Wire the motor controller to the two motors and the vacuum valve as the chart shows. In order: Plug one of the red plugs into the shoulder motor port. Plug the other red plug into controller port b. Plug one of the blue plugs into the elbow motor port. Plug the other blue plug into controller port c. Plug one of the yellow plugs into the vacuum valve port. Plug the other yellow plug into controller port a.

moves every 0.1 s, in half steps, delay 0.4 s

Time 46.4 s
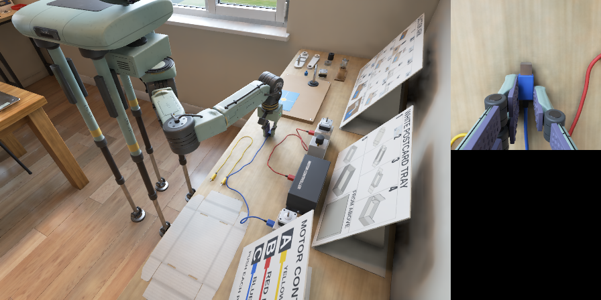C544 R534679470507599512585500448015e458625407

R480466436500538500500e445476489
R477482427500540500500e438488487
R475492426500540500500e440494489
R477498424499538502500e443496491
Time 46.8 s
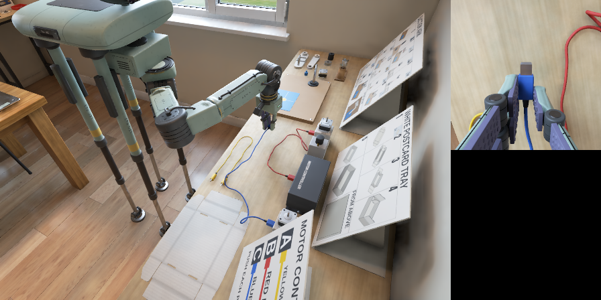C544 R531666464510599510571500430015e452618407

R477498424499538502500e444494494
R478498422500540500500e445492496
R479498423500540500500
R482500420500540500500
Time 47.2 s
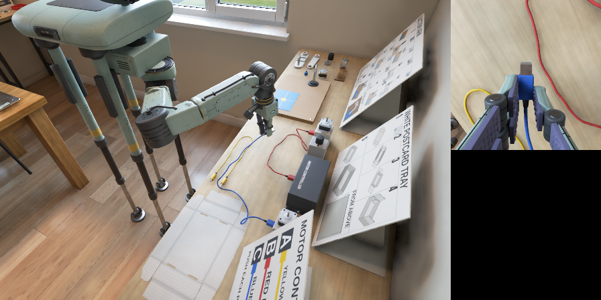C544 R527663449513599507549500413015e439616404

R486502421499538502500
R490502421499538502500e470492502
R492500420500540500500
R496502420498540499500
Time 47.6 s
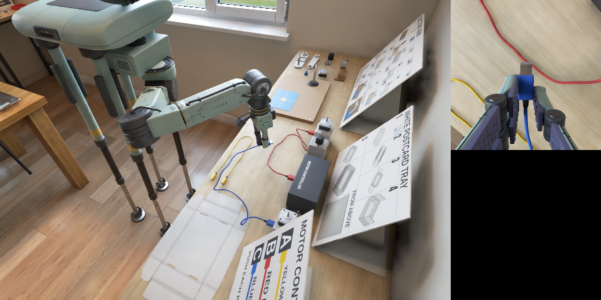C544 R522663432514599504522500402015e428615403

R500506421498538499500
R508514423497538501500e500498500
R515522428500538500500e510500499
R525528437500538500500
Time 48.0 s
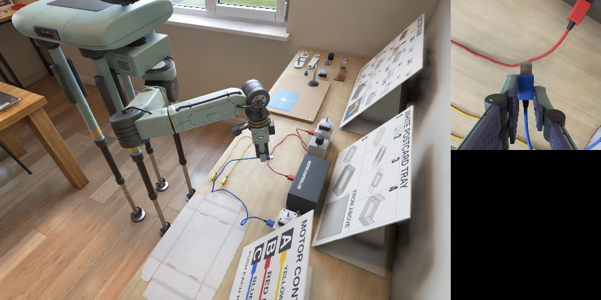C544 R520663416514599500494501400015e423615403

R531534451498534499500
R531534468497526501500
R525528481498518499500
R514514493
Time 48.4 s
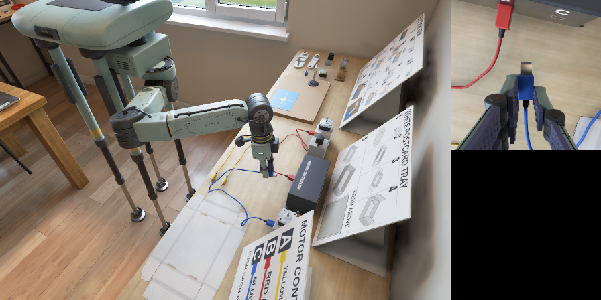C544 R523667401513599496467501406015e426616403

hold
R500500500500500500500
R500500500
hold
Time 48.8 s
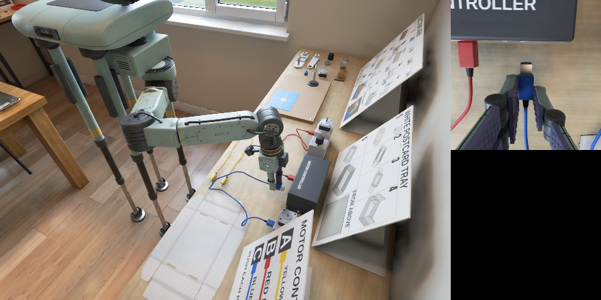C544 R528673396512599494454500411015e431618403

R502500501
R508500496
R516500491
R518500491
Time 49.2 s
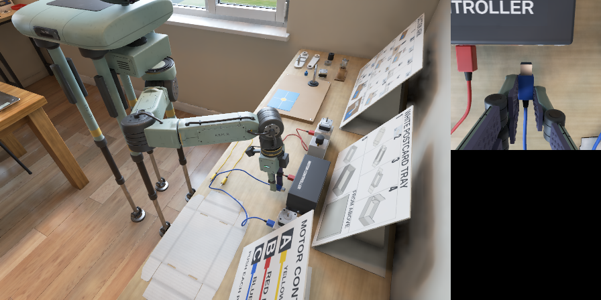C544 R529673396512599494454500411015e431618403

R514500493
R512500493e511494502
R513500495
R517500492
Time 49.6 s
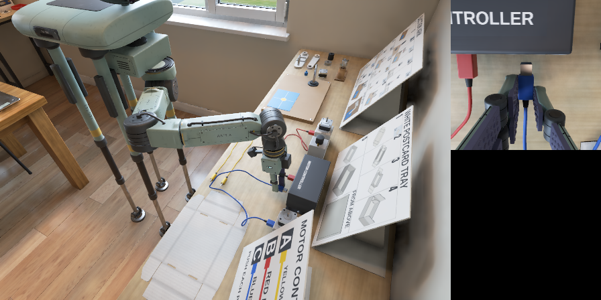C544 R531673394512599494454500411015e434619403

R519500489498500499500
R518500491
R518500491
hold
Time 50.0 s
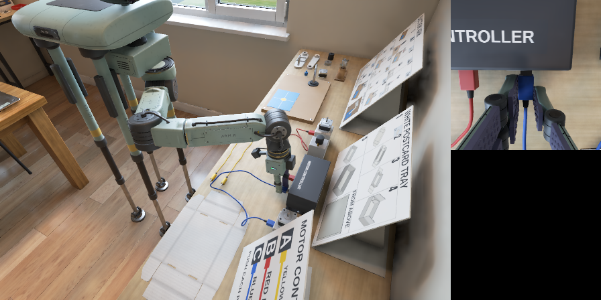C544 R534673393512599494454500411015e436618403

hold
R504500498
R497500501
hold
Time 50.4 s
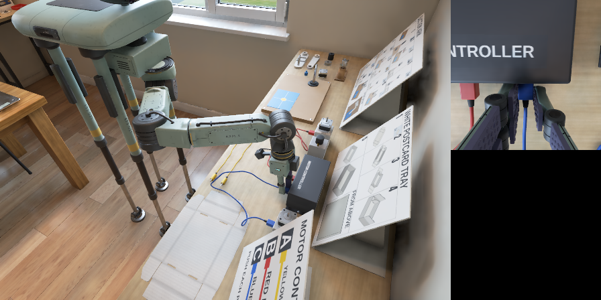C544 R535673392511599494454500411015e439618404

R497500501
R499500502
hold
R499500502502500501511
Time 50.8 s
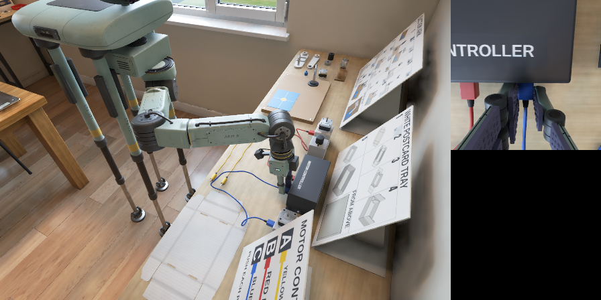C544 R535673392513599493454500411015e437619403

hold
hold
hold
R497496501498502499500
R493482503495504497500
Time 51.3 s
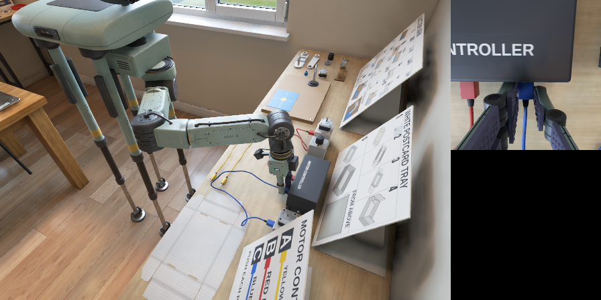C544 R535673392512599494454500411022e437619403

R488464507493510493500
R484460509488516485500e454470503
R482464509485522480500
R477470513484526477500
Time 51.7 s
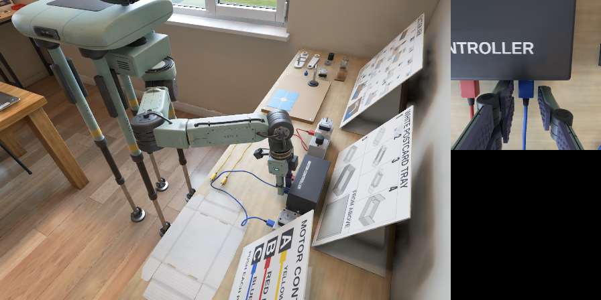C544 R534672393513599492453500412026e436618403

R472474517483528474500
R469482518486528474500
R465488520487526472500
R463494519490526472500e434494511
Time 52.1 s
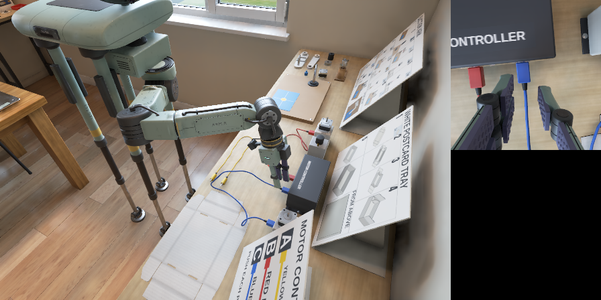C544 R531664395524595480440498420026e426612404

R463496519492528473500
R463496516495530475500
R463496516498530474500
R462494513502530475500
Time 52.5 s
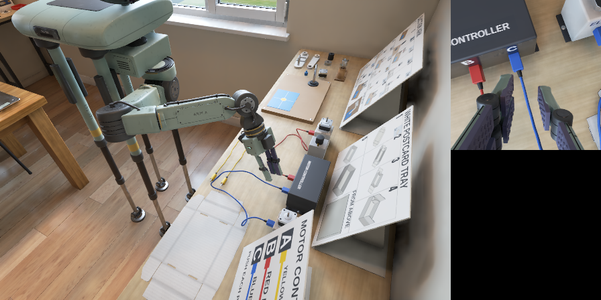C544 R523661399537586465426504433026e412610406

R464494514507532478500
R465496513512534482500e471506507
R465498513516534487500
R464498510520532492500
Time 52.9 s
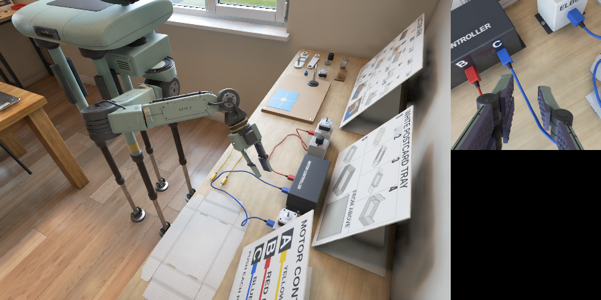C544 R516660402543578455415518450026e401612408

R466500511522532496500
R466502511523530501500
R466502511525530505500e502488504
R467504509525530510500
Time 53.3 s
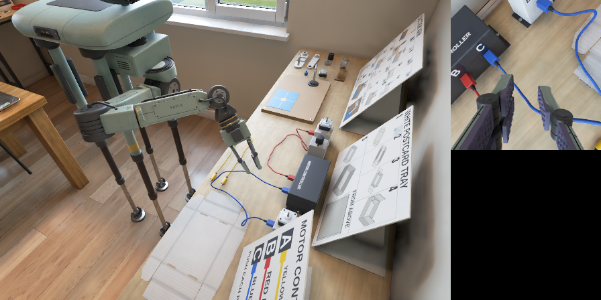C544 R508659405541578453409532474026e396614409

R468506508525530512500
R470510509525528512500
R468510508526528515500
R468510508525528517500
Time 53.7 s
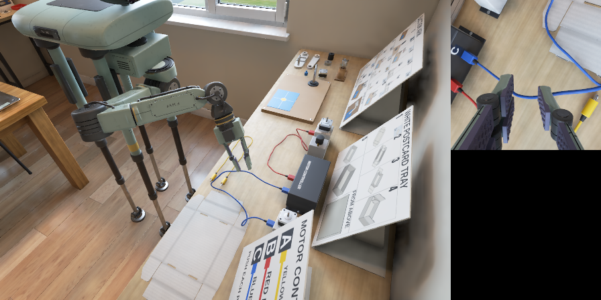C544 R501660407529587460405532501026e396612410

R469512510524528518500
R470514509521528519500
R473512508519526518500e516488498
R477510506516520516500e513490499
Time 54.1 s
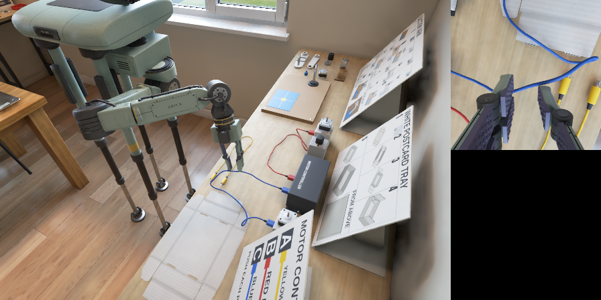C544 R495662409513595472405520524026e398611409

R481508504511514512500e507494500
R489506502506508506500
hold
hold
